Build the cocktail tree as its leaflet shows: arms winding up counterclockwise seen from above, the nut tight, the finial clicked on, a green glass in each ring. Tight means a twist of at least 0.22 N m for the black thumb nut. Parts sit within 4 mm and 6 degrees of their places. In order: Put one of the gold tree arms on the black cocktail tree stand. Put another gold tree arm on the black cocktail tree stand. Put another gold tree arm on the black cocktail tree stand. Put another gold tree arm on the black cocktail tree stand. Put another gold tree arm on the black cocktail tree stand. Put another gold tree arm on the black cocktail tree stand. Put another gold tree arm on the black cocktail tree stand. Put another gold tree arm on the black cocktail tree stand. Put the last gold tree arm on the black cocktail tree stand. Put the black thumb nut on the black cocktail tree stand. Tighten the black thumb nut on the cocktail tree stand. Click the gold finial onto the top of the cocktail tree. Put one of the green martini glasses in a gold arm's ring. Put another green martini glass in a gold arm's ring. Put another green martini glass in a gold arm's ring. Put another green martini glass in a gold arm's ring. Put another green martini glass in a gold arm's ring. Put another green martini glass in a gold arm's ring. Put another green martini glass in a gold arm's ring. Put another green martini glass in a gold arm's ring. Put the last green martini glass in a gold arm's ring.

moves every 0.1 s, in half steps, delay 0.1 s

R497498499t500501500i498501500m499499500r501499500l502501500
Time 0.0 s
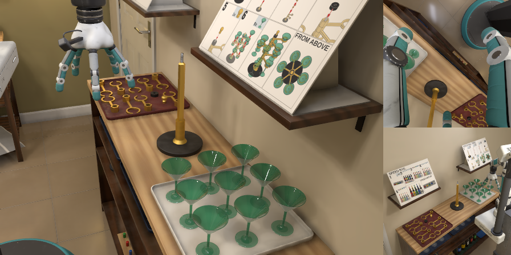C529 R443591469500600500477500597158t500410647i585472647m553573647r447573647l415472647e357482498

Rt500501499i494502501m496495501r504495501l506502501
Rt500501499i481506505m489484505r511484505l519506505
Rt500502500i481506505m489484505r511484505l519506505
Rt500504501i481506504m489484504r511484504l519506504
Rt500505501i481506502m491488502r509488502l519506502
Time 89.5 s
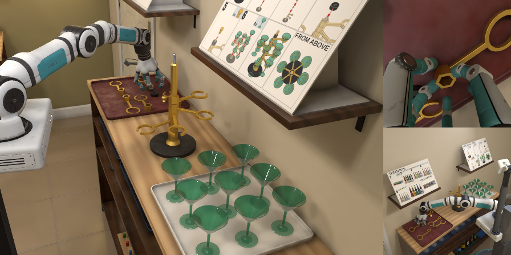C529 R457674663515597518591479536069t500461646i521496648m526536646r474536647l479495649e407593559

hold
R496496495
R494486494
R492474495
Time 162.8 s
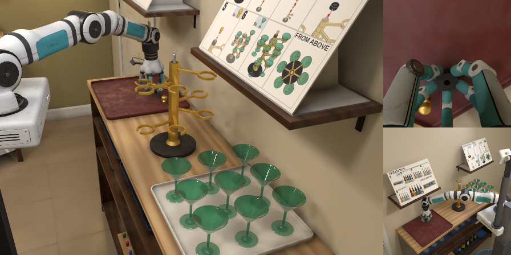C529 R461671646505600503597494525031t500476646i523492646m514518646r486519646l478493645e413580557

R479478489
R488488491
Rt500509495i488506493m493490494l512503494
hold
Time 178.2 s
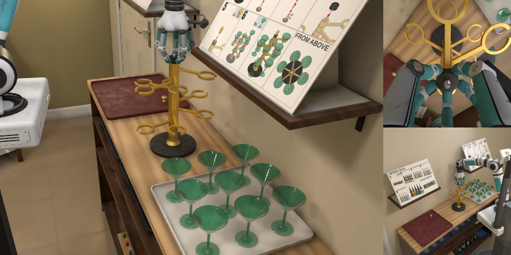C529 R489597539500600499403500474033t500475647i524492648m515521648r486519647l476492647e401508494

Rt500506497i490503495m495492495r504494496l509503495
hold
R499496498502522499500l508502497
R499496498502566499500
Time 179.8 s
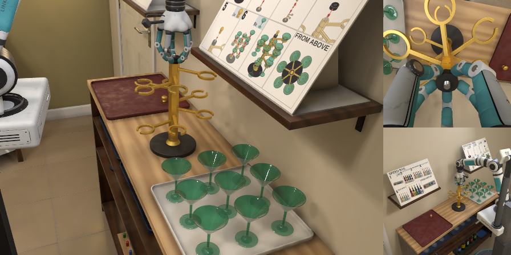C529 R490597539500600500547500588031t500476646i523493646m513520646r487518646l477493646e401508494

R495496498500604500500
R495496498500604500500
R496496499502604499500
R496496499502604499500
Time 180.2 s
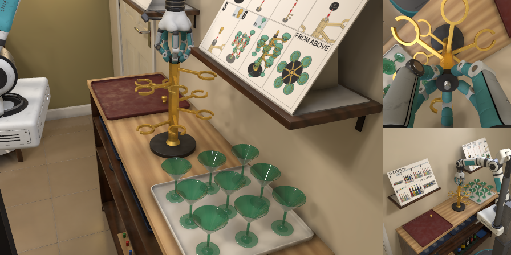C529 R490597539500600499596500529031t500476646i523493646m514520646r487518646l477493646e401508494

R496496499500606500500
R496496499501606502500
R496496499502604499500
R496496499502604499500
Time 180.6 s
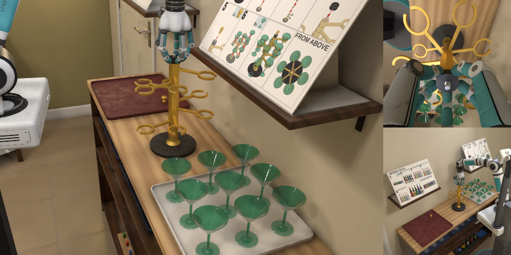C529 R489597539500600499587500451031t500476646i523493646m514520646r487519646l477493646e401508494

R496496501500604500500
R498496501500604500500
R498496501502604499500
R497496499502606499500
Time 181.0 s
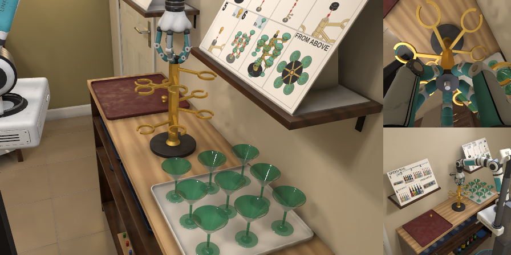C529 R489597539500600499527499404031t500476646i523493646m514520646r487519646l478493646e401508494

R497496499500606500500
R498496501500604500500
R497496499502604499500
R497496499502594499500
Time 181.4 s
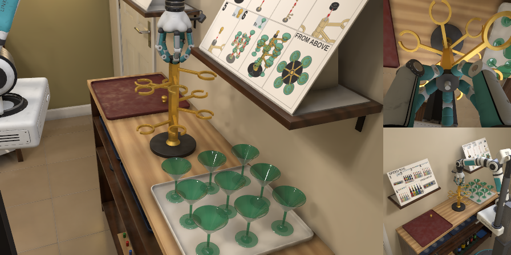C529 R489597539500600499449499414031t500476646i523493646m515520646r487519646l478493646e401508494

R497496499500556500500
R499496498500518500500
hold
Ri487503494m493489494r503492496
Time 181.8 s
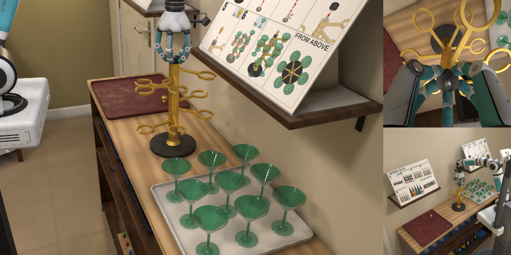C529 R489597539500600500423500436031t500476646i523493646m515520646r488519646l478493646e401508494

Rt500505498i491502496m495492496r502494498l508502497
Rt500502499i497501499m499498499r501498499l502500499
Rt500499500i501500500m501500500r500501500l499500500
Rm501500500
Rt500499500i501500500m501500500r499500500l499500500
Rt500499500i501499500m501500500r499500500
Rt500497500i503499500m502502500r498502500l497499500
Rm502502499r498503499
R497498497i502499500r499502500
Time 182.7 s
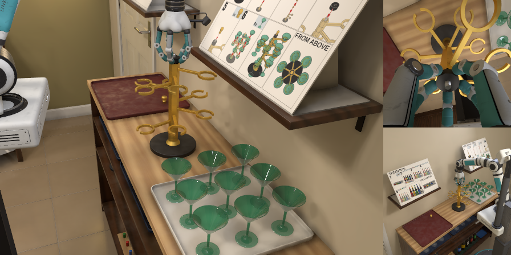C529 R489597539500600500423500436037t500473646i526492647m517522647r486521646l476493646e401508494

Rt500499500m500501500r498502500l498499500
R497498497500490500500t500499500
R499498496500452500500r498501500l498499500
R499498496500414500500
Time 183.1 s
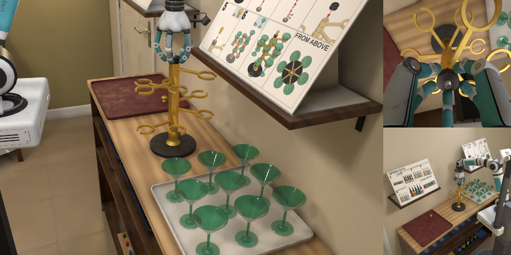C529 R489597539500600500425500434042t500471646i528491647m518524646r484523646l473492646e401508494

R499498496500398500500
R497498499500396500500r499501501
R497498499500396500500
R499498496500396500500
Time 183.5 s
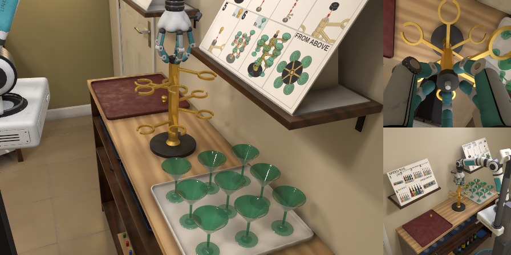C529 R489597539500600499487499401043t500471646i528491647m517524647r483524646l471491646e401508494

R499498496500396500500
R499498496500396500500
R499498496500396500500
R499498496500396500500
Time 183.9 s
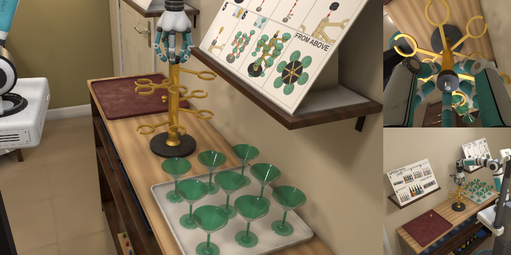C529 R489597539500600499562499421043t500471646i528491647m517524647r482525647l471491646e401508494

R499498498501396502500
R497498499501396502500
R497498497500396500500
R499498496500396500500
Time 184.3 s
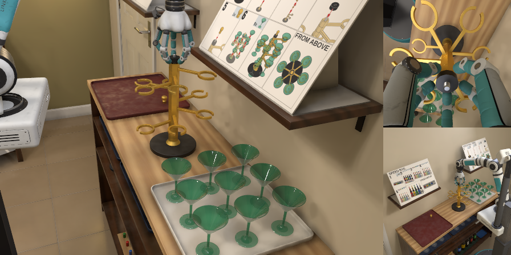C529 R489597539500600499599500489043t500471646i528491647m517524647r482525647l471491646e401508494

R499498496500396500500
R499498498500396500500
R497498499500396500500
R497498497500396500500
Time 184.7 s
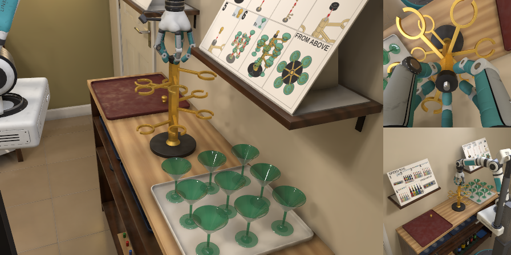C529 R489597539500600499578500563043t500471646i528491647m517524647r482525647l471491646e401508494

R499498496500396500500
R499498496500396500500
R499498496500396500500
R499498496500396500500
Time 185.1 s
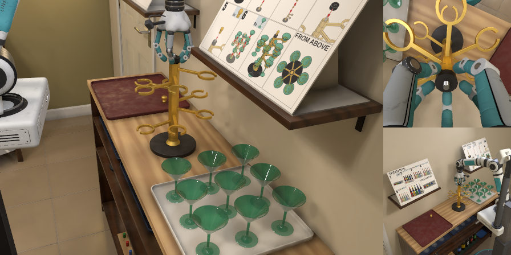C529 R489597539500600499509501600043t500471646i528491647m517524647r482525647l471491646e401508494

R497498499500396500500
R497498499500396500500
R499498496500396500500
R499498496500396500500
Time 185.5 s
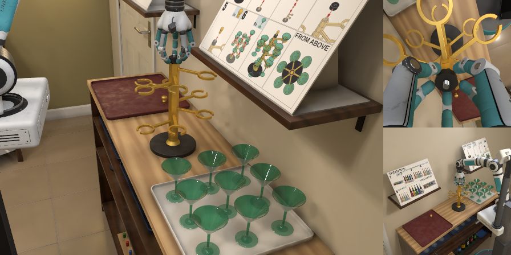C529 R489597539500600499435500576043t500471646i528491647m517524647r482525647l471491646e401508494

R499498496500396500500
R497498497500394500500
R497498497500396500500
R499496498502428499500
